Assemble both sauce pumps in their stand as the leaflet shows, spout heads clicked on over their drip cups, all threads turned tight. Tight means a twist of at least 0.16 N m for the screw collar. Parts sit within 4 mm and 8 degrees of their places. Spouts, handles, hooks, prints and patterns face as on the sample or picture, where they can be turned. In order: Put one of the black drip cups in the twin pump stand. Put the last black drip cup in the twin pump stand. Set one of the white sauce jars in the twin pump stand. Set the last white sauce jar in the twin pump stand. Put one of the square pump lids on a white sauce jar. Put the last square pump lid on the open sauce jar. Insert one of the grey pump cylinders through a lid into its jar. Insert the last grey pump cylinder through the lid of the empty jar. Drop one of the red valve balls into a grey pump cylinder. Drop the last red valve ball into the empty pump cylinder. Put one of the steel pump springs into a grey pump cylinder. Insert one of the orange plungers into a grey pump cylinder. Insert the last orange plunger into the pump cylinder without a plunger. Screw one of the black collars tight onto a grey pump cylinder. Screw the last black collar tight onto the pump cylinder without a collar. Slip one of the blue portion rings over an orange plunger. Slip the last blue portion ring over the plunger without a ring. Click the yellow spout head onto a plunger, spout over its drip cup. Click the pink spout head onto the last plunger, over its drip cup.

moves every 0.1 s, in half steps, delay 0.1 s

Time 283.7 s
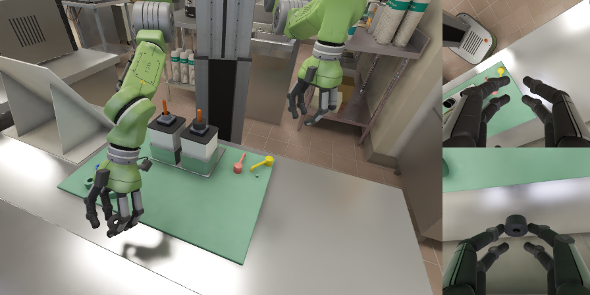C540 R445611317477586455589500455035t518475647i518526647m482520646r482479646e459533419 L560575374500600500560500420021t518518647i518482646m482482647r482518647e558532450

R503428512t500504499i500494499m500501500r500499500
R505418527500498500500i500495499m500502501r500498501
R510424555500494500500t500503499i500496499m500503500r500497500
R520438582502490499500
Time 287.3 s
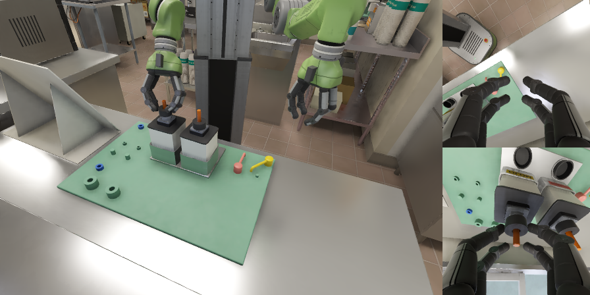C540 R463581391494587451599500487035t518475647i518526647m482520646r482479646e457548496 L560575375500600500560500420021t518518647i518482646m482482647r482518647e558532449

hold
R501500502t500504499i500494499m500499500r500501500
R500502500t500506498i500491497m500496499r500504499
R500506500t500508498i500489497m500494499r500506498
R501508502t500507498i500490497
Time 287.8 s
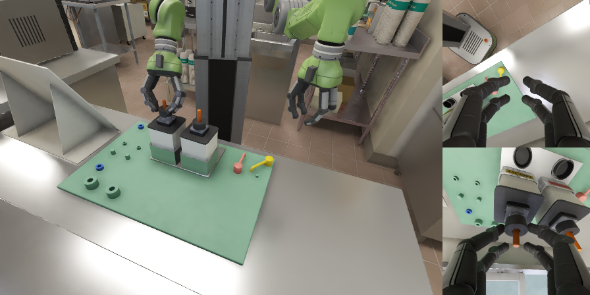C540 R463582391494587451599500487034t518475647i518525647m482518645r482481645e457549495 L560574375500600500560500420021t518518647i518482646m482482647r482518647e558532449

R501506502i500492498m500499500r500501500
Rt500505499i500493499m500502501r500498501
Rt500504499i500495499m500503501r500496501
Rm500504501
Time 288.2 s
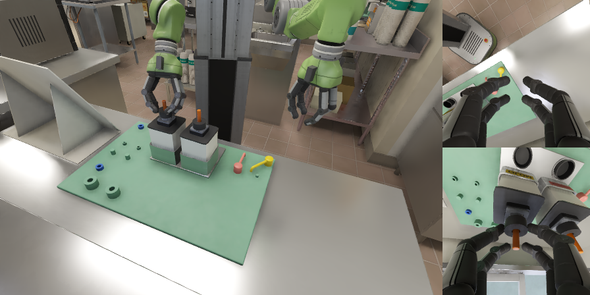C540 R463583391494587450599500487034t518475647i518525647m482518645r482481645e457549496 L560574375500600500560500420021t518518647i518482646m482482647r482518647e558532449

Ri500496499r500497501
Rt500503499
Rt500505499i500494499m500499500r500501500
Ri500493499
R499500503t500502500i500497500m500499500r500501500
R499498503t500499500i500501500m500501500r500499500
Rt500499500i500501500m500502500r500498500
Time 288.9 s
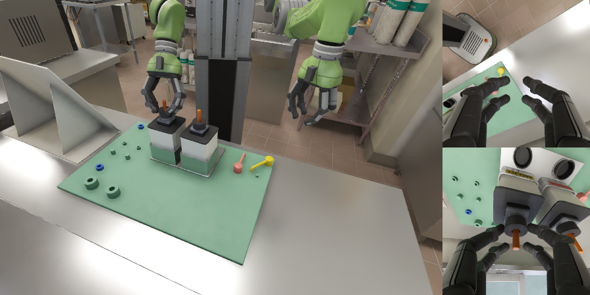C540 R463583391494587451599500487037t518474647i518527647m482520646r482479646e457549496 L560575375500600500560500420021t518518647i518482646m482482647r482518647e558532449

R501496502t500498500i500502500m500503500r500497500
R501486502t500498500i500502500m500504500r500496500
R499472503t500496500i500504500m500505500r500495500
R495456503t500495500i500505500m500509501r500492501
R489444505m500508501r500493501
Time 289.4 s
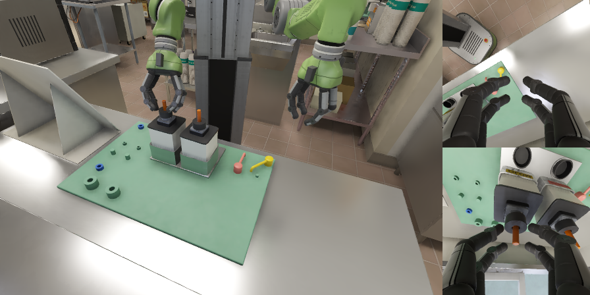C540 R463579391494587450599500487043t518470647i518529647m482524646r482475646e457548495 L560575374500600500560500420021t518518647i518482646m482482647r482518647e558532449

R479452504m500507501r500494501
R468470506r500497500
R468486506m500502500
R474498507
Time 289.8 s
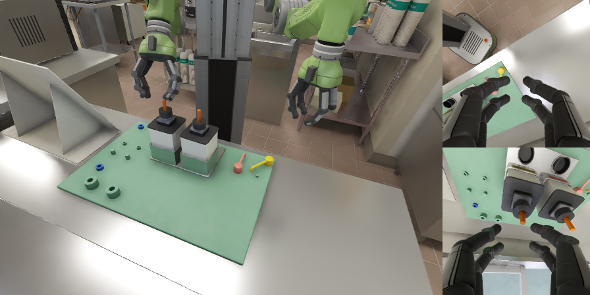C540 R458570392494587450599500487049t518468647i518532647m482532647r482468647e458546494 L560575375500600500560500420021t518518647i518482646m482482647r482518647e558532449

R483502506
hold
hold
R501504502
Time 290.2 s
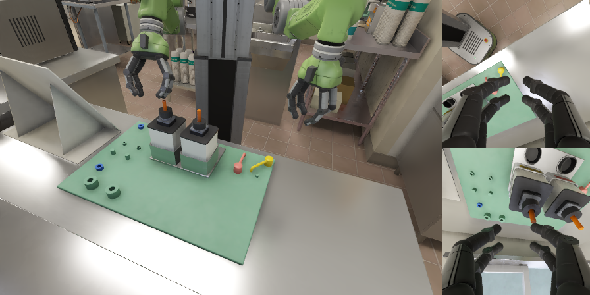C540 R455570392494587450599500487049t518468647i518532647m482532647r482468647e459546494 L560574375500600500560500420021t518518647i518482646m482482647r482518647e558532449

R501508502
R499508503
R499508503
R499510503
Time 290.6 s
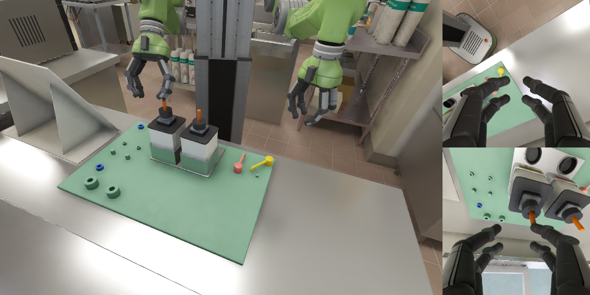C540 R455572392494587450599500487048t518468647i518532647m482532647r482468647e459546495 L560574375500600500560500420021t518518647i518482646m482482647r482518647e558532449

R500512500
hold
R499510503
hold
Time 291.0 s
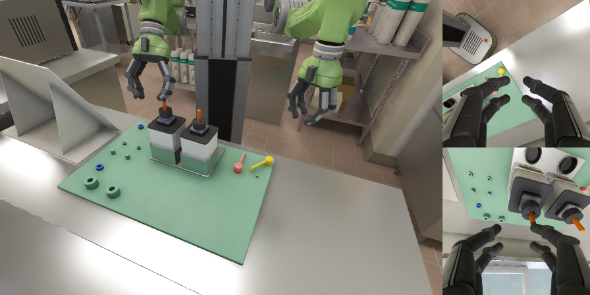C540 R456572392494586450599499487048t518468647i518532646m482532647r482468647e459547495 L560575375500600500560500420021t518518647i518482646m482482647r482518647e558532449

Ri500502501
R498508504
R498502504
R501494502
R512492500i500501501
R524492497
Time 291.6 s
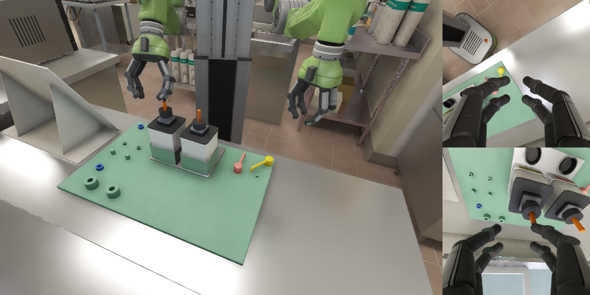C540 R456572392494587451599499487050t518468647i518533647m482532647r482468647e459546494 L560575374500600500560500420021t518518647i518482646m482482647r482518647e558532449

R534502498i500499500
R534514498
R525526499
R514528501
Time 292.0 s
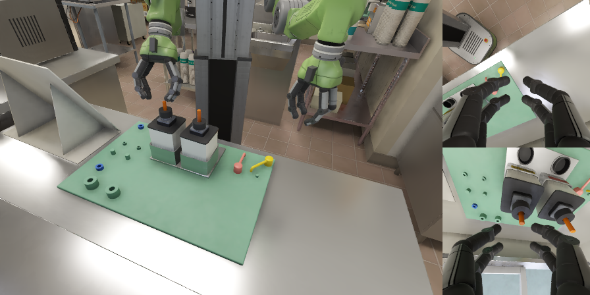C540 R462573391494587451599500487049t518468647i518533647m482532647r482468647e458547493 L560574375500600500560500420021t518518647i518482646m482482647r482518647e558532449

R506518501
hold
hold
hold
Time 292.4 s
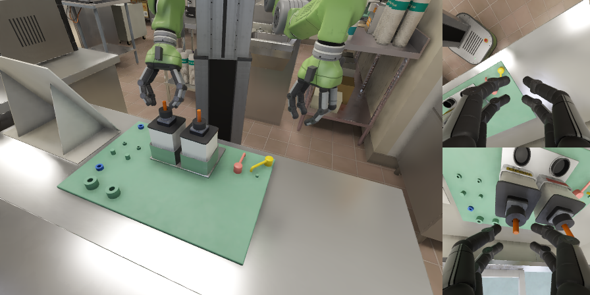C540 R463577391494587451599500487049t518468647i518533647m482532647r482468647e457548494 L560574374500600500560500420021t518518647i518482646m482482647r482518647e558532449

R501498502501498502500
R501500502501494502500
R501500502502490503500
R503500501504488507500
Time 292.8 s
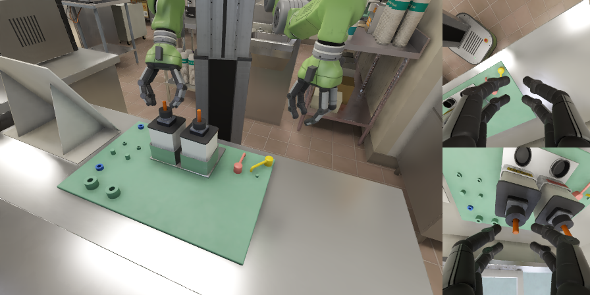C540 R464577391494587451600501491049t518468647i518533647m482532647r482468647e457548494 L560575375500600500560500420021t518518647i518482646m482482647r482518647e558532449

R503500501506484510500
R506502501507478512500
R506504501510472513500
R507504500511468514500
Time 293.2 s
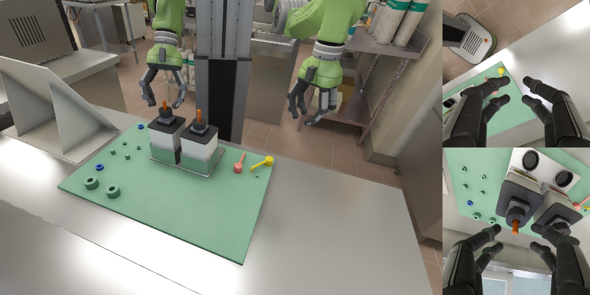C540 R465577391494589455599510507049t518468647i518533647m482532647r482468647e458547491 L560574375500600500560500420021t518518647i518482646m482482647r482518647e558532449

R507504503514462515500
R507504503515458517500
R507504503516452518500
R507506503516448518500
